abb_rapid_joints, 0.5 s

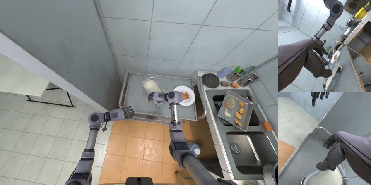R joints 11 0 92 46 -87 -74, 483 -129 999, 10 18 -98, 22 96 20, 63, tips 15 8 124, 24 86 125, 5 86 125, -14 86 122, -36 86 109. L joints -13 12 99 -94 72 70, 353 80 1079, 37 -53 -76, 6 83 -55, 61, tips 15 -10 125, 24 -85 125, 5 -87 125, -14 -86 122, -36 -86 109. Torso joints 682. Base. Head 0 66. Camera 219 0 1772, 41 0 -91, 0 -100 0
T_ROB_R: MoveAbsJ [11.2,0.0,92.1,45.9,-86.8,-73.8], vmax, fine, tool0;
T_ROB_R: g_MoveTo 62.9;
T_ROB_R: Set_thumb [15.0,8.1,124.4];
T_ROB_R: Set_index [24.0,85.6,125.4];
T_ROB_R: Set_middle [5.0,86.3,125.3];
T_ROB_R: Set_ring [-14.3,86.4,121.6];
T_ROB_R: Set_little [-36.2,86.0,109.3];
T_ROB_L: MoveAbsJ [-13.3,11.8,99.0,-94.0,72.1,69.8], vmax, fine, tool0;
T_ROB_L: g_MoveTo 60.5;
T_ROB_L: Set_thumb [15.1,-10.2,124.7];
T_ROB_L: Set_index [23.9,-84.8,125.4];
T_ROB_L: Set_middle [5.0,-86.6,125.3];
T_ROB_L: Set_ring [-14.3,-86.3,121.5];
T_ROB_L: Set_little [-36.2,-85.7,109.3];
Set_torso [681.6];
Set_base [0.0,0.0,0.0];
Set_head [0.0,66.0];

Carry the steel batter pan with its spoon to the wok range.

T_ROB_R: MoveAbsJ [14.4,-0.5,86.4,53.6,-84.3,-95.2], vmax, fine, tool0;
T_ROB_R: g_MoveTo 59.7;
T_ROB_R: Set_thumb [15.1,10.0,124.4];
T_ROB_R: Set_index [24.0,84.0,125.2];
T_ROB_R: Set_middle [5.0,84.3,125.3];
T_ROB_R: Set_ring [-14.4,85.1,121.7];
T_ROB_R: Set_little [-36.5,85.0,109.1];
T_ROB_L: MoveAbsJ [-12.0,11.3,97.1,-113.8,72.1,81.5], vmax, fine, tool0;
T_ROB_L: g_MoveTo 59.9;
T_ROB_L: Set_thumb [15.1,-9.3,124.8];
T_ROB_L: Set_index [23.8,-84.0,125.6];
T_ROB_L: Set_middle [5.0,-84.8,125.3];
T_ROB_L: Set_ring [-14.4,-84.6,121.5];
T_ROB_L: Set_little [-36.4,-84.8,109.7];
Set_head [-0.1,66.0];
